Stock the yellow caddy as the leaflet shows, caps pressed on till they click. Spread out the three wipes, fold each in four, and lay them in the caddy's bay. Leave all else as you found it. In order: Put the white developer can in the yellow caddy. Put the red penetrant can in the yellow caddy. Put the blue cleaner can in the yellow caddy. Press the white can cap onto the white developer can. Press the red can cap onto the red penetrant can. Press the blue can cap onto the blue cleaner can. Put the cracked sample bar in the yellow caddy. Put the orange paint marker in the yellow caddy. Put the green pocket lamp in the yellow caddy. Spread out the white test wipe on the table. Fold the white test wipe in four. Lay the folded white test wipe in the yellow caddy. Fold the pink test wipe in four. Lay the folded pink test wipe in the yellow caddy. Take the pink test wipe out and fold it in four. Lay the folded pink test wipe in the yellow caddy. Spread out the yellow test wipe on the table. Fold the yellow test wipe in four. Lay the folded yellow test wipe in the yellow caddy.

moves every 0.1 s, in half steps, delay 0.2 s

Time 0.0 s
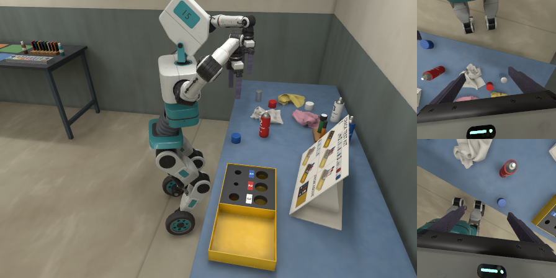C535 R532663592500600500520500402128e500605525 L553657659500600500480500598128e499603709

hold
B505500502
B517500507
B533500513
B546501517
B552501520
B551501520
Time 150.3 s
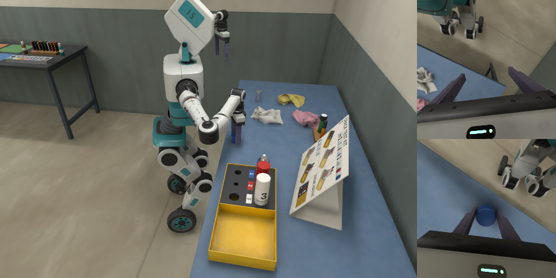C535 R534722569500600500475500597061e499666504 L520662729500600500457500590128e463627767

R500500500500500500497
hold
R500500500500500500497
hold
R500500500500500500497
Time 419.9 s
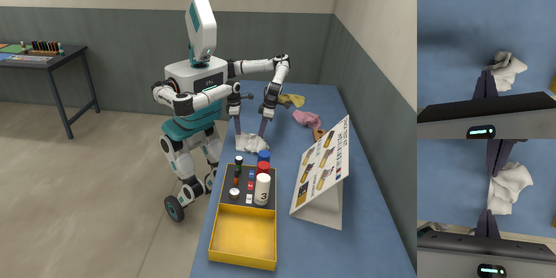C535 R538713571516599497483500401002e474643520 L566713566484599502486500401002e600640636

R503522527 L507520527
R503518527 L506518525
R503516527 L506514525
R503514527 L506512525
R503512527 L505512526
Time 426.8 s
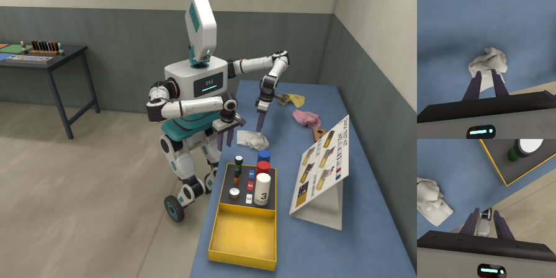C535 R516704526493599515416502446043e446644511 L563704567491600503468500405031e597634634

R491498476501516505500 L465514489498490496500
R494498487501508503500 L465516489499490497500
R497498494 L463516488499490497500
L463516488499490495497
L463518488499490495500
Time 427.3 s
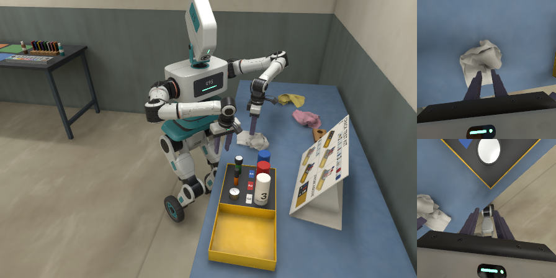C535 R513704520491598519409500458043e444645511 L553708563495600501478500403028e593633627

L463518488499490497500
L465516489499490497500
L467516490499490497500
L475518492499494497500
L482520494499496497500
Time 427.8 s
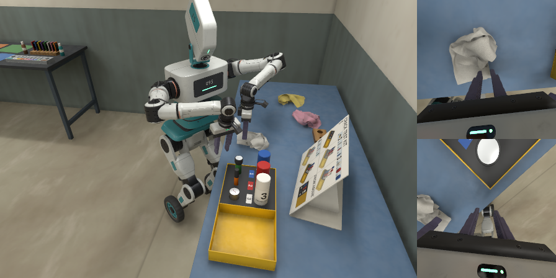C535 R513704520491598519410500457043e444645511 L544712560499600501486500401025e589633621

L490520497
L496520500
L498518499
L500516500
L500512500
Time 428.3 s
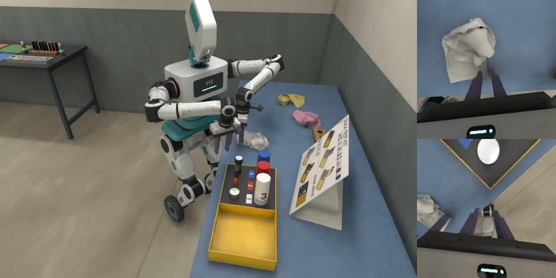C535 R513704520491598519410500457043e444645511 L541718559500600500489500401025e586635616

hold
L500502500
hold
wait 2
L500504500
L498506499
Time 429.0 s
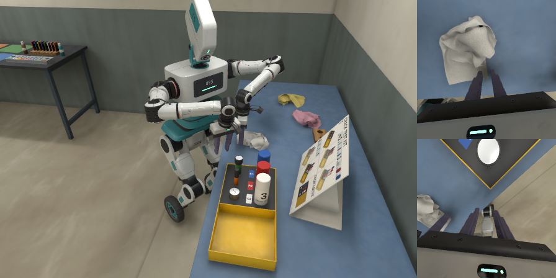C535 R513704520491598519410500457043e444645511 L541720559500600500489500401025e586636616

L498510499
L500512500
L500514500
L500514500
L498510499
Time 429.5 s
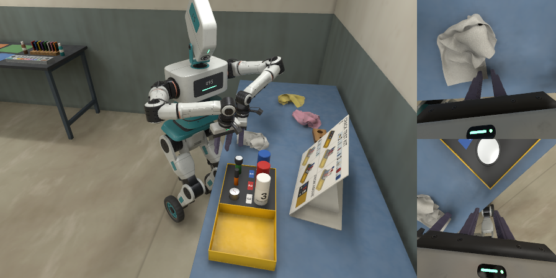C535 R513704520491598519410500457043e444645511 L540722559500600500489500401025e586637616

L498506499
L500506500
hold
hold
L500506500500498500495
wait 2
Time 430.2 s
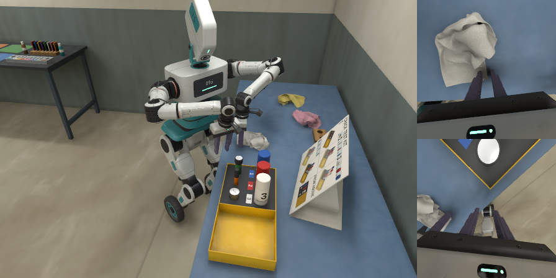C535 R513704520492598519410500457043e444645511 L540723559500600501490501401025e586637615

hold
L500506500497500501494
hold
L500506500500500500495
hold
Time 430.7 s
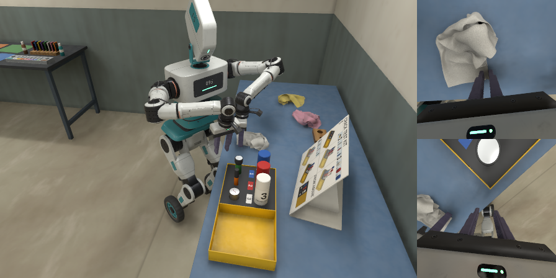C535 R513704520492598519410500457043e444645511 L540723559500600500490500401014e586637615

hold
hold
L501506498499500502495
L501506498499500502495
hold
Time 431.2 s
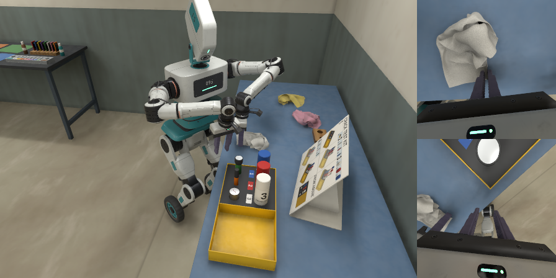C535 R513704520492598519410500457043e444645511 L540723559500600500490500401002e586637615

L500506500
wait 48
L501504503
L500500504
L500496507
L499490509
L500484512
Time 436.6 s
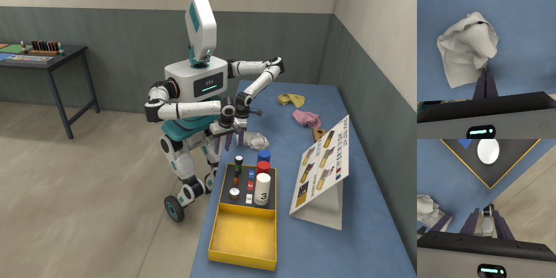C535 R513704520491598519410500457043e444645511 L540723560500600500490500401002e587637616

L500482512
L502482513
L501482514
L500482516
L500482516
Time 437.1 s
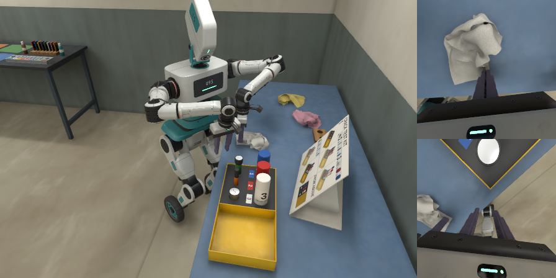C535 R513704520492598519410500457043e444645511 L540719563500600500490500401002e588634619

L500480523501502498500
L502478529
L502476532500502500500e508478526
L502476532502504501500
L501476533502504501500
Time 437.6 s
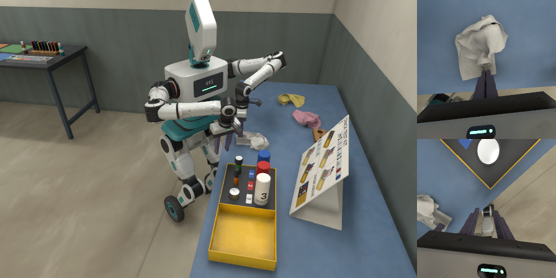C535 R513704520492598519410500457043e444645511 L541713569500600500489500401002e590630625

L501476533
L503476534500502500500
L502476536500504500500
L501476533
L502476532502502501500
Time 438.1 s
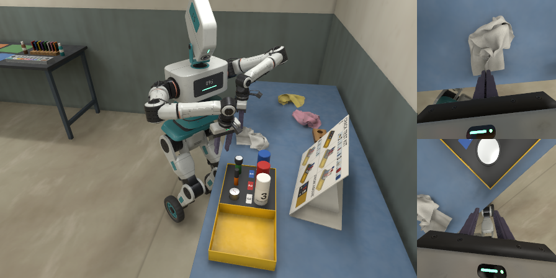C535 R513704520492598519410500457043e444645511 L541706579500600500486500401002e593626633

L502480532503504499500
L501482526
L502486517
L501494510500500500500
L500498504
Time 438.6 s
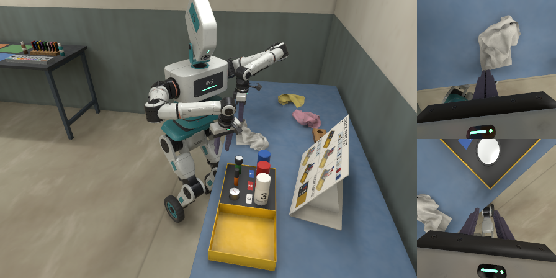C535 R513704520492598519410500457043e444645511 L541700587500600500483500401002e595624639

hold
hold
hold
hold
hold
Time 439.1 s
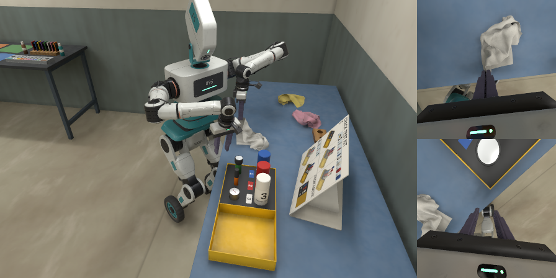C535 R513704520491598519410500457043e444645511 L542700587500600500483500401002e595624639

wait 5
B500500502
B500500512
B500500529
R502500501 L501500503 B500500545
R503500502 L502500504 B500500557
B500500563
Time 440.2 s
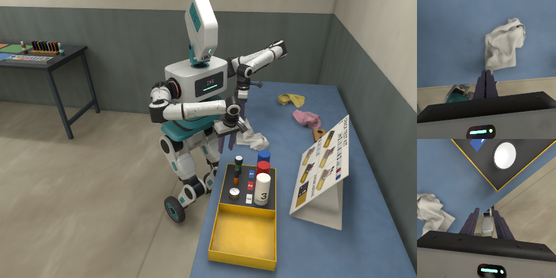C535 R522704523490598518413501450043e454645509 L545700593500600500491500400002e594624649

B500500563
R500500500 B500500558
B500500547
B500500532
B500500515
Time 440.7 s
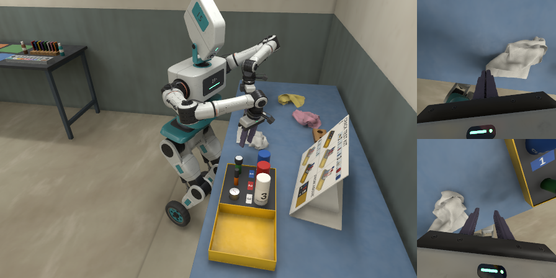C535 R546704537486598515427500432043e483645507 L553700610500600500513500401002e588624675

R498500496 L499500497
hold
hold
hold
R499502506500506500500 L501502503500502500500
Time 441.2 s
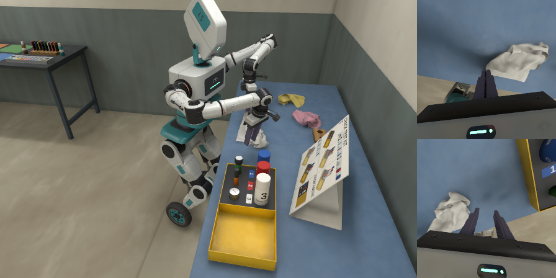C535 R549704538486598515428500430043e486645507 L553700611500600500516500401002e587624678

R495504513498512499500 L499506506500506500500
R492506521496518500500 L498512511500510500500
R492508530496526500500 L499516513500512500500
R490512536496532500500 L500518516500514500500
R488512537494532499497 L498520520500516500500
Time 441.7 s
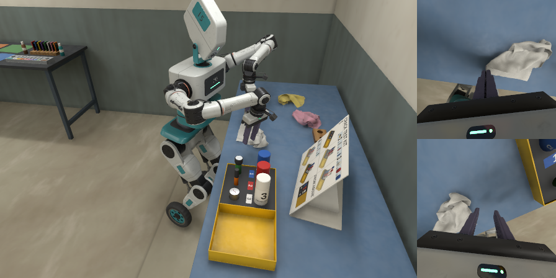C535 R547705543488598514419499441043e485644507 L553702614500600500509500400002e588625679

R488512537495532497500 L498520520500518500500
R488512540497534498497 L499520518500518500500
R489512538496534500500 L499520518500518500500
R489510538494534499500 L499518518500516500500
R489510538494534499500 L497516517500514500500
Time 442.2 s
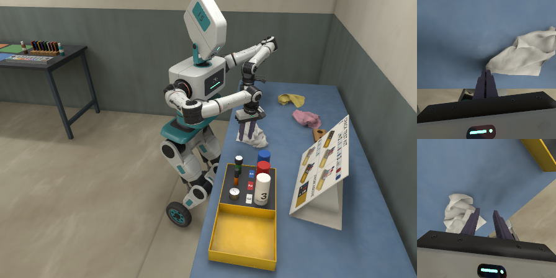C535 R544708553494599512405498469040e484644506 L553708619500600500493500400002e590629683

R488510537496532500500e506484506 L499514513500512500500
R488512537496532500500 L499510509500508500500
R488512540495534497500 L500506504500506500500
R489512538495534497500 L501504503
R487512534496530500500
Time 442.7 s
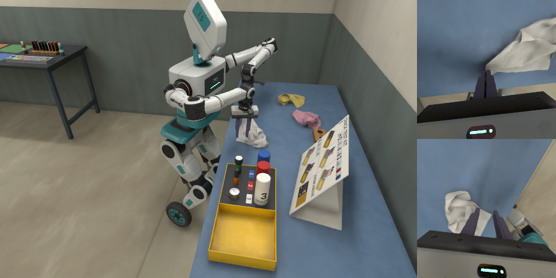C535 R541711564499600507400499501040e486640508 L553711622500600500483500402002e590632686

R491514527496524500500
R493514519498520499500
R495518513500512500500
R499522506500504500500
R499520502
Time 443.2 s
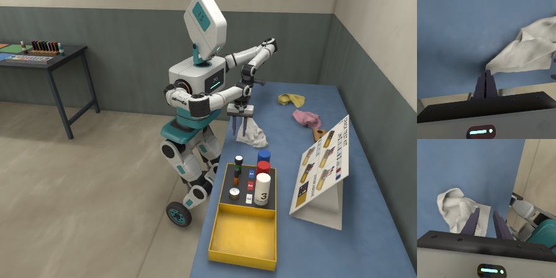C535 R538716571501600504403500523040e491640511 L553711622500600500482500402002e590632686

R500516500
R500512500
R500508500
hold
hold
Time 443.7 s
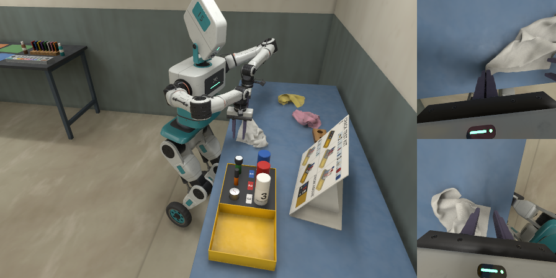C535 R538720571501600504403500523040e491642510 L553711622500600500482500402002e590632686

hold
R500504500
R502508501
R501510503
R499512502
R499512502
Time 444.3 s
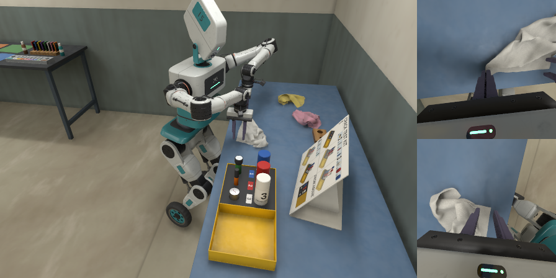C535 R539721571501600504403500523040e492643511 L553711622500600500482500402002e590632686

R501512503
R502510501
R500508500
L500500500
hold
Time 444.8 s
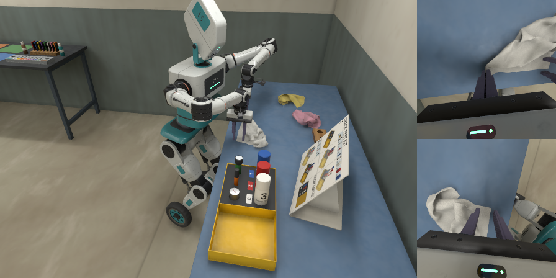C535 R539723571501600503403501523040e492644511 L553711622500600500482500402002e590632686

hold
R499508502501500503490
hold
hold
hold
R497508501501500503490
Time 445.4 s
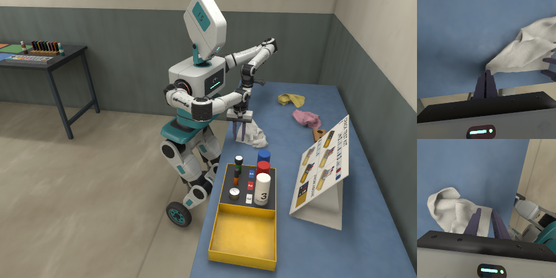C535 R539723571502600503403501523030e493643511 L553711622500600500482500402002e590632686

hold
R497508501501500503497
hold
R496508500501500503491
hold
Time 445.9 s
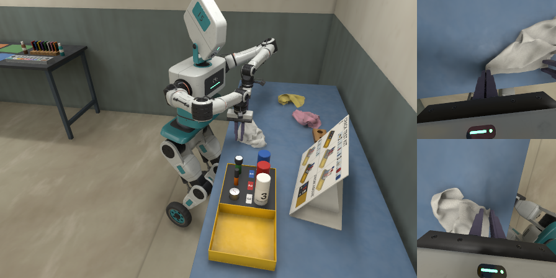C535 R539723571502600503403501523018e493643511 L553711622500600500482500402002e590632686

hold
hold
R495508501501500503495
hold
hold
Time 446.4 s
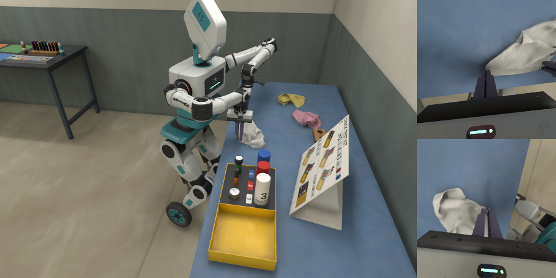C535 R539723572502600503403501523002e493643511 L553711622500600500482500402002e590632686

R497508501
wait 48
R498502499 L500498500
R499496497
R503488495502498501500 L502496501
R507478492 L503492502
R510472492502498501500 L503492502
